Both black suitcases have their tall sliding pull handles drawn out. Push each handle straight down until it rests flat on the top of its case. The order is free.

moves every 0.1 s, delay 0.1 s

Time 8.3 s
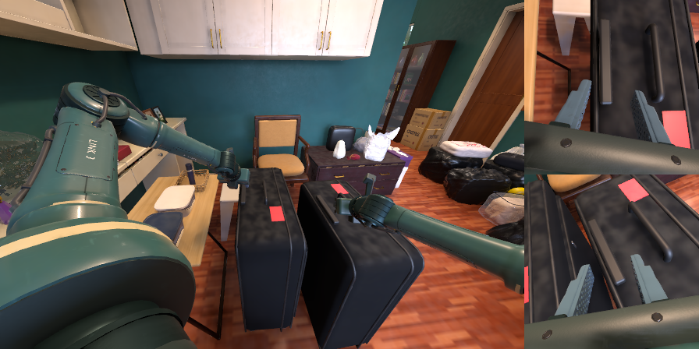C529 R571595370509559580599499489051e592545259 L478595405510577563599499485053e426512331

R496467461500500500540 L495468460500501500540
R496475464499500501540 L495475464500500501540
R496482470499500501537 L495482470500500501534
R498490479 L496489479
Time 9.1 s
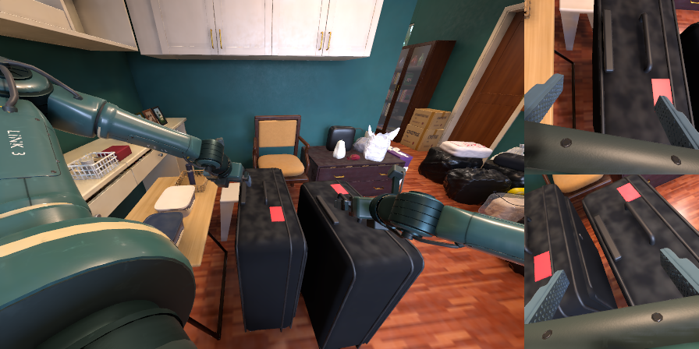C529 R569580350509559580599500489110e607533246 L474581384510576564599500484110e412503315

hold
hold
hold
hold
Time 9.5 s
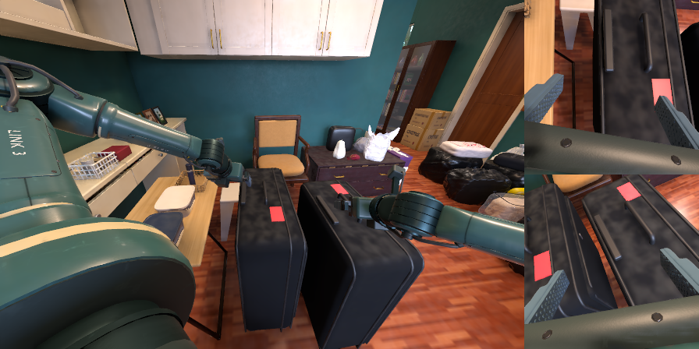C529 R569580350509559580599500489110e607533246 L474581384510577563599500485110e412503315

hold
hold
hold
hold
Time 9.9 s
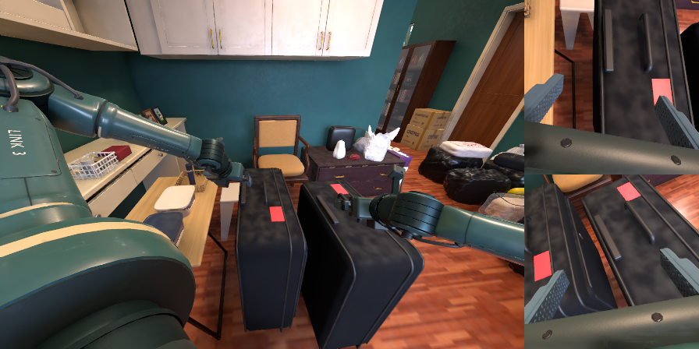C529 R569580350509559580599500489110e607533246 L474581384510577563599500485110e412503315

done
